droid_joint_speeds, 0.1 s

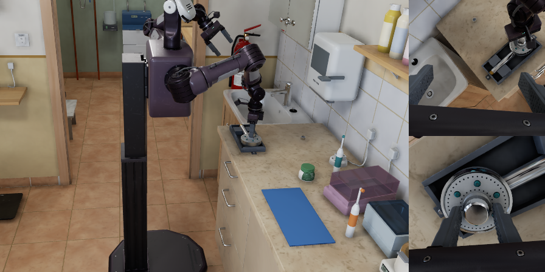R joints 111 -11 -130 83 -47 26 -151, 461 73 77, 0 0 -100, 40 92 0, 40. L joints 66 105 2 144 -83 37 -80, 338 272 447, 64 -22 -73, -64 -68 -36, 110. Torso joints 806. Base. Camera -139 -1762 997, 17 88 -45, 98 -17 5

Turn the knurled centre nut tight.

[0.00, 0.00, 0.00, 0.00, 0.00, 0.00, 0.00, 1.00, -0.02, 0.00, 0.01, 0.00, 0.01, 0.00, 0.00, 0.00, 0.000, 0.000, 0.000, 0.00]
